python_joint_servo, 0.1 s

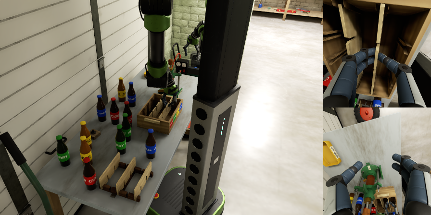R joints 52 15 82 36 -80 113, 446 -580 243, 0 0 -100, -97 -24 0, 68, tips 0 -43 145, 12 42 147, -12 42 147. L joints -54 4 71 32 -87 71, 267 -103 94, 9 7 -99, -92 -37 -11, 0, tips 0 7 144, 12 -9 146, -12 -10 146. Torso joints 837. Base. Camera -631 1003 1040, 54 -63 -56, -75 -66 2
right.servo_j([0.901, 0.260, 1.425, 0.634, -1.390, 1.980])
right.gripper.move(0.068)
right.move_thumb(0.000, -0.043, 0.145)
right.move_index(0.012, 0.042, 0.147)
right.move_middle(-0.012, 0.042, 0.147)
left.servo_j([-0.936, 0.077, 1.237, 0.558, -1.517, 1.244])
left.gripper.move(0.000)
left.move_thumb(0.000, 0.007, 0.144)
left.move_index(0.012, -0.009, 0.146)
left.move_middle(-0.012, -0.010, 0.146)
torso.move(0.837)
base.move(0.000, 0.000, 0.000)

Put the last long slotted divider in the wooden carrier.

right.servo_j([0.901, 0.259, 1.427, 0.634, -1.390, 1.980])
left.servo_j([-0.935, 0.089, 1.189, 0.560, -1.486, 1.223])
left.move_thumb(0.000, -0.015, 0.131)
left.move_index(0.012, 0.010, 0.137)
left.move_middle(-0.012, 0.010, 0.136)
